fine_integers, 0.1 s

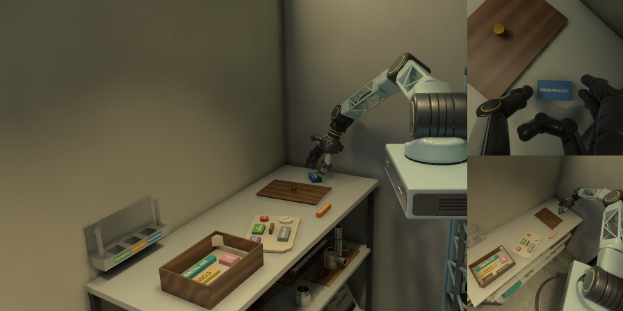R 363 -818 54, 41 9 -91, 25 -97 2, 89, tips 0 -35 176, 30 76 178, 0 77 178, -30 -25 119. Camera 395 1313 838, 16 -94 -31, -99 -14 -6
36315,-81825,5363,-30094,-3808,-6686,8878,0,-3528,17634,3034,7644,17822,0,7680,17816,-3034,-2521,11903

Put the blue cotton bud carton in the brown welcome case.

36312,-81842,5048,-30100,-3801,-6692,8895,0,-3489,17626,3034,7630,17842,0,7611,17784,-3034,-2529,11975
